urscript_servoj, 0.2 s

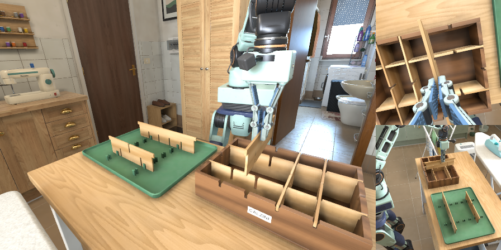R joints -28 40 -18 80 13 62 16, 583 165 181, 0 0 -100, -14 -99 0, 4. Torso joints 402. Base. Camera 1035 201 364, -83 -43 -36, -45 89 -4
servoj([-0.4874, 0.7002, -0.3109, 1.3948, 0.2299, 1.0789, 0.2807])
rq_move(248)
set_torso([0.402])
set_base([0.000, 0.000, 0.0000])

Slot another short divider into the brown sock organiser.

servoj([-0.5047, 0.7207, -0.3138, 1.3884, 0.2419, 1.0650, 0.3339])
rq_move(255)
